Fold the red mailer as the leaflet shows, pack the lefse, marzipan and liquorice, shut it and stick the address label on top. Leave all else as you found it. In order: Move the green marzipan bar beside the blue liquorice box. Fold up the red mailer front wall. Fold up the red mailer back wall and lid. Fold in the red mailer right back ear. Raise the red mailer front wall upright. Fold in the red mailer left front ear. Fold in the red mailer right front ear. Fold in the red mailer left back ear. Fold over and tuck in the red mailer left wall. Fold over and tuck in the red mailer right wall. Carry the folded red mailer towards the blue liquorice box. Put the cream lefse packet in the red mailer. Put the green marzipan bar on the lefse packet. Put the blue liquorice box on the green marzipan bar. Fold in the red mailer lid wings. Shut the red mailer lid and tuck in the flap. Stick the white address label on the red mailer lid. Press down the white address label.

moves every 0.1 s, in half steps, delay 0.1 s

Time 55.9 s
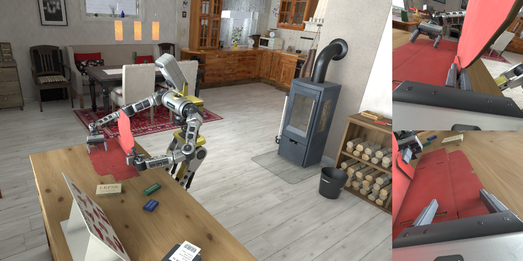C524 R347739678539546420410500456100e380692763 L405728659450514586587500550006e500701626

hold
R500512508511504506500
R500478510511510506500
R513454514516508509494 L502502510
R537444521526498517500 L518502517500500500500
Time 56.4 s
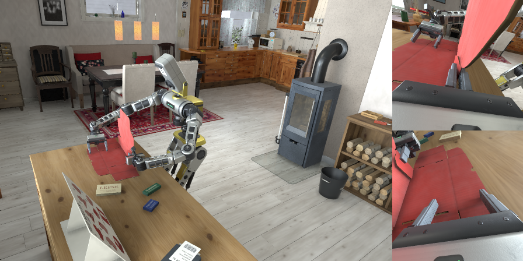C524 R347738679536550421409501459100e377691771 L404728659451514586587500550006e500702626

R557462532537492521487 L531502522500498498500
R562484537539488521500e483426538 L538502527500496498500
R558498536541486521494 L541502533500496498500
R553502530541488521500 L544502536500496500500e550488494
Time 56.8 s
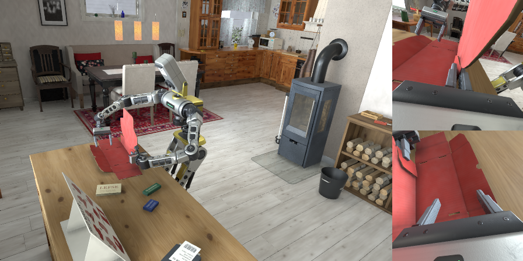C524 R357729685530571436411498455087e372678783 L409728664449514585586501552006e507701626

R545506524541488523493 L547502540502496500500e548486497
R536512519541490523500 L547502540502496498500
R527514515541492523493 L544502538502496500500
R522518510541494523500 L541502535502496500500
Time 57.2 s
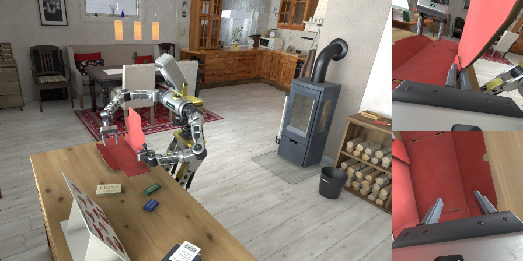C524 R367730691520591464415498447074e371666779 L419728672445515582583501555006e518698625

R518518507539494523493 L539502531
R513518506540494525500 L532502526500498498500
R509514504532496520500 L522502520500498500500
hold
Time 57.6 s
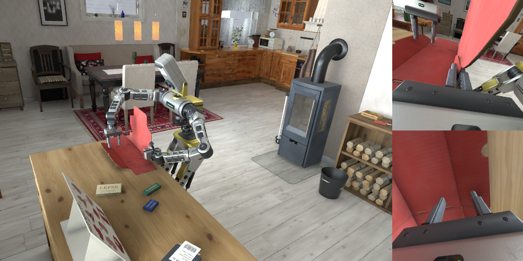C524 R371734692504600493418499443060e373660766 L427728679443515581582500558006e526696626

hold
L500502500
hold
hold
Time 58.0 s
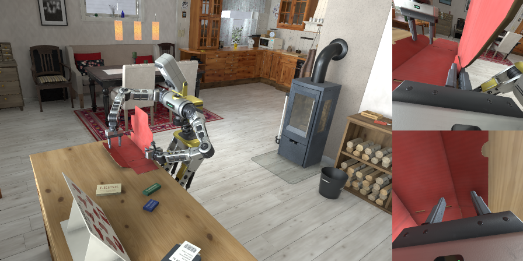C524 R371735693500600500418500442060e375659762 L428728680443514581581501558006e527696626

R502502502
R505502503
hold
hold
hold
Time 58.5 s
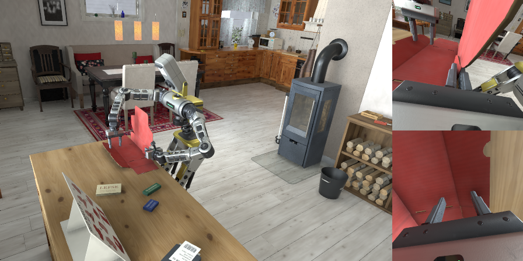C524 R372735693500600500418500442060e374659762 L428728680443514581581501558006e527696626

R499522506500502500500
R498540513500504500500
R498540511
R499528504 L500502500500500498510
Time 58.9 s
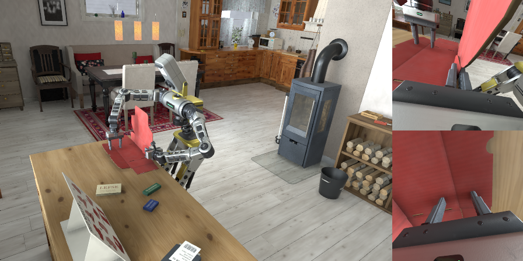C524 R371740694500600499417499444060e374661763 L428728680443514581582501558006e527696626

R500516502 L497502496500502498508
L495500493500506500524
L495500485
L504500477500500500540
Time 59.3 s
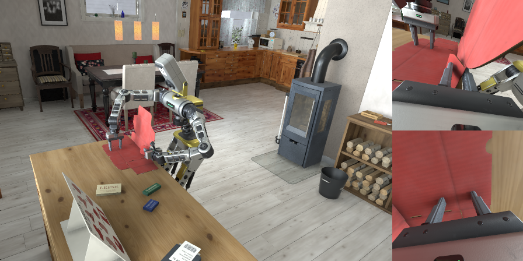C524 R371741695500600500417500444060e374662763 L428728680445514582583501556037e526696626

L516500477
L527500482502500500509
L532500498
L537500513500500498507
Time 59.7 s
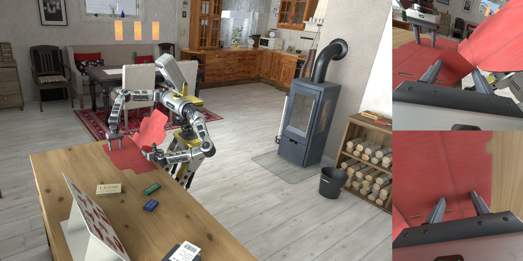C524 R371741694500600500417500444060e374662763 L432728675445514582583500556072e529694625

L538500517
L540500508500500500510
L549500478
L556500444
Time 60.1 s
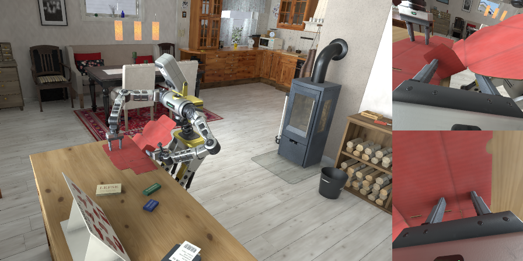C524 R371741694500600500417500444060e374662763 L441728678445514582583500556089e535689626

L557500426
L542496424498502498479
L494478436481502487500
L443458450465500476465
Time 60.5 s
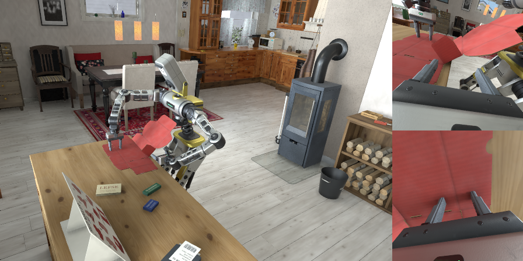C524 R371741694500600500417500444060e374662763 L452727663445517582583500556075e541679626

L422452468455500470500
L423456482455500468496
L429462504455500470500
L438472524455498470500e414514476
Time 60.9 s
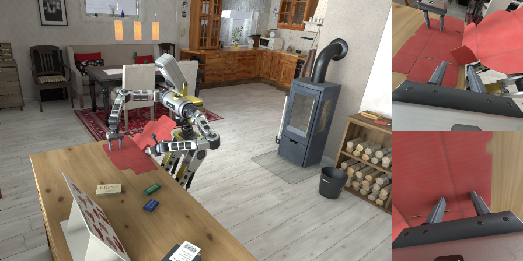C524 R371741694500600500417500444060e374662763 L436717657454553571584500555050e535679623

L443478542453498468500
L444482548453498468500
L446488549453498470500
L450494548455498470497
